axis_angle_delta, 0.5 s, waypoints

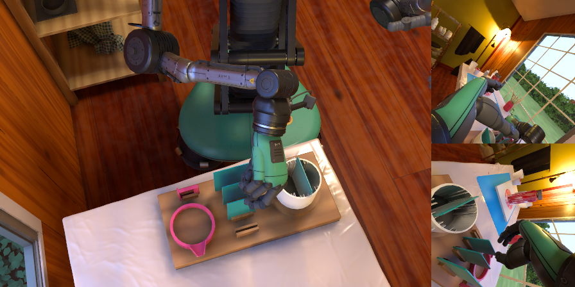R 593 -48 907, 24 -53 -81, 91 41 0, 19, tips 15 30 125, 24 64 126, 7 64 125, -10 41 66, -22 39 59. L 439 216 1142, 36 -93 -13, -93 -33 -17, 96, tips 15 12 123, 21 -106 124, 4 -106 125, -13 -107 122, -28 -104 102. Camera 880 -88 1716, -44 -3 -90, 0 100 -3

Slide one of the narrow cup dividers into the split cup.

right position: 0.4 -1.0 -0.4; rotation: -0.05 0.05 -1.00 8.2; gripper: 1.8; thumb: 0.0 0.0 0.0; index: 0.0 0.0 0.0; middle: 0.0 -0.1 0.0; ring: 0.0 0.0 0.0; little: 0.0 0.0 0.0
left position: 0.0 0.0 0.0; rotation: 0.20 -0.97 -0.14 0.1
